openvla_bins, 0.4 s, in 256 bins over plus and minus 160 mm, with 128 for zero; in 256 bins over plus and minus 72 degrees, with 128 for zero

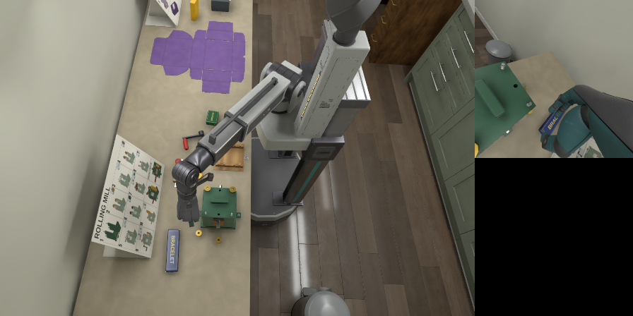R -173 203 1212, -20 24 95, 18 96 -20, 38, tips 15 21 122, 24 74 123, 6 74 123, -9 32 78, -18 32 70. Base. Camera 1370, 6 -47 -88

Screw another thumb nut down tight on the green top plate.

137 147 140 130 113 105 104 128 128 128 128 128 128 128 128 128 128 128 128 128 128 128 128 128 128
